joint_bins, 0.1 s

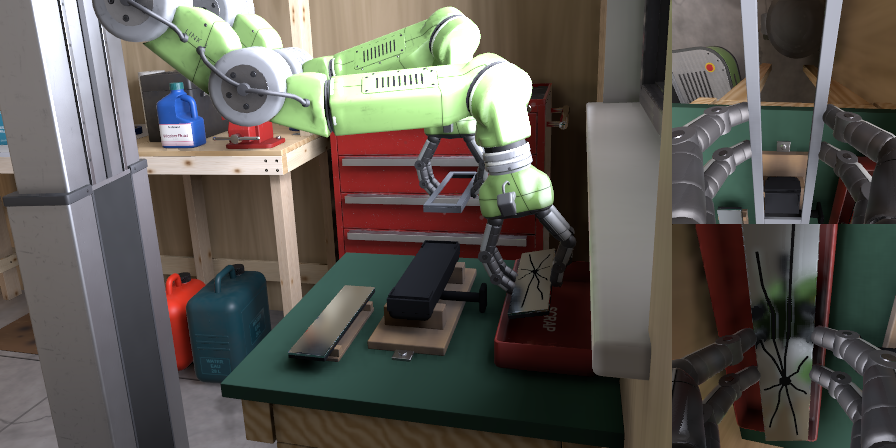R joints -5 18 18 56 26 -96 -137, 619 -166 64, 21 -3 -98, -97 15 -21, 43, tips 18 -29 146, 18 30 146, -18 30 146, -18 -29 146. L joints -11 4 29 73 130 134 -47, 513 112 119, 0 0 -100, 99 -15 0, 53, tips 18 36 146, 18 -33 146, -18 -33 146, -18 36 146. Torso joints 845. Base. Camera 531 -1037 405, -19 94 -29, 98 18 -7

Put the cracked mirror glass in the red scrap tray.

128 131 126 125 127 131 127 56 128 128 128 128 127 128 128 127 128 128 129 128 128 128 128 128 128 128 128 76 128 128 128 128 128 128 128 128 128 128 128 128 128 128 128 128
